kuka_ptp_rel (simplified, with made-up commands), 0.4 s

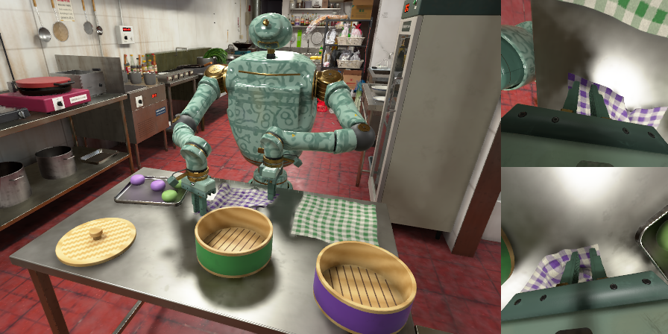R joints 70 10 -57 60 90 -118 -80, 599 -107 13, 0 0 -100, -37 -93 0, 20. L joints 74 30 -84 108 102 -110 21, 429 97 13, 0 0 -100, 100 -4 0, 20. Torso joints 275. Base. Camera 1354 280 554, -87 -25 -42, -28 96 1

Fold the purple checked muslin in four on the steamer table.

R: PTP_REL {A1 0.90, A2 -2.02, A3 0.01, A4 -3.25, A5 -0.55, A6 0.84, A7 -14.78}
L: PTP_REL {A1 0.00, A2 1.36, A3 -1.01, A4 3.25, A5 -0.34, A6 -0.07, A7 3.75}
L: GRIP(19.7)
